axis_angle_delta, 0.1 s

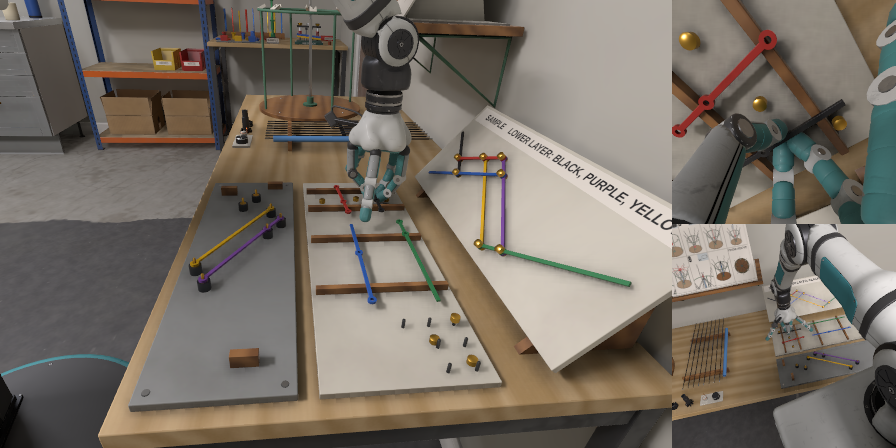R 705 6 17, 0 0 -100, 97 -22 0, 5, tips 0 -9 146, 104 -34 137, 7 8 147, -7 9 146, -108 -35 134. Camera 425 -589 320, 29 82 -49, 95 -31 4

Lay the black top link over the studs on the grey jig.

gripper: 0.0; thumb: 0.0 0.3 -0.2; index: 0.2 -0.1 -0.1; middle: -0.2 -0.2 -0.2; ring: 0.2 -0.2 -0.2; little: 0.6 0.2 0.5
